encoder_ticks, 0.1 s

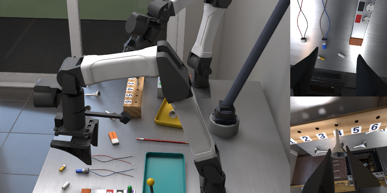R joints 35 -14 120 49 107 30, 302 -166 116, 50 -1 -87, -1 100 -2, 29. L joints 0 22 78 77 88 -3, 396 295 117, 3 -3 -100, 6 100 -3, 75. Camera 211 1195 851, 4 -85 -52, -100 -5 1
2445,1887,3412,2610,3268,2391,29,2052,2303,2940,2929,3050,2015,75

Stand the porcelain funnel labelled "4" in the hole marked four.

2445,1886,3429,2595,3268,2391,26,2052,2303,2940,2929,3050,2015,75
